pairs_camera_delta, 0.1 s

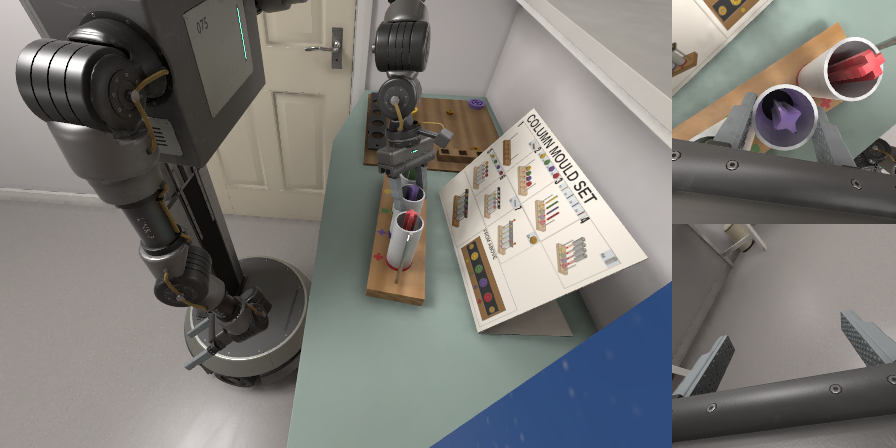R -395 340 893, -82 57 -5, -33 -39 86, 110. L 158 -54 691, 20 87 45, -83 39 -39, 54. Base. Camera 1487, 2 -67 -74

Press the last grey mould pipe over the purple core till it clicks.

R: position x=+0 y=+0 z=+0 | L: position x=-1 y=+3 z=+4 rotation rx=+0.0 ry=+0.0 rz=+0.0 grip=-9 | base forward=+0 left=+0 turn_left=+0.0
